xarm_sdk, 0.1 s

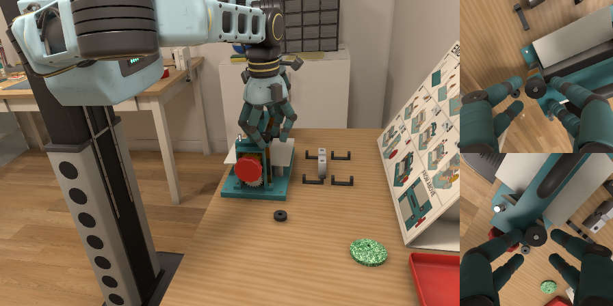R 431 -102 944, 0 0 -100, 77 63 0, 34, tips 19 -25 131, 19 25 131, -19 25 131, -19 -25 131. L 411 84 944, 0 0 -100, -43 -90 0, 34, tips 18 25 131, 19 -25 131, -19 -25 131, -19 25 131. Base. Camera 546 -757 1257, -26 85 -46, 96 24 -10
right.set_servo_cartesian([430.8, -102.2, 943.9, 180.0, 0.0, 129.2])
right.set_gripper_position(260)
right.move_thumb(18.8, -25.1, 131.0)
right.move_index(18.6, 25.3, 131.0)
right.move_middle(-18.6, 24.9, 131.0)
right.move_ring(-18.6, -25.1, 130.8)
left.set_servo_cartesian([410.8, 84.5, 943.7, -179.9, -0.1, -25.2])
left.set_gripper_position(258)
left.move_thumb(18.2, 24.8, 131.0)
left.move_index(18.6, -25.3, 131.4)
left.move_middle(-18.6, -25.2, 130.8)
left.move_ring(-18.6, 24.9, 130.8)
base.move(0.0, 0.0, 0.0)

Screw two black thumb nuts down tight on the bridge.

right.set_servo_cartesian([435.0, -97.8, 944.4, 180.0, -0.1, 147.2])
right.set_gripper_position(186)
right.move_thumb(18.8, -20.1, 131.0)
right.move_index(18.6, 20.3, 131.1)
right.move_middle(-18.6, 19.9, 131.0)
right.move_ring(-18.6, -21.1, 130.8)
left.set_servo_cartesian([402.1, 83.1, 944.2, -179.9, 0.0, -7.2])
left.set_gripper_position(176)
left.move_thumb(18.2, 19.8, 131.0)
left.move_index(18.6, -19.2, 130.4)
left.move_middle(-18.6, -21.2, 130.8)
left.move_ring(-18.6, 20.9, 130.8)
base.move(0.1, 0.1, 0.0)
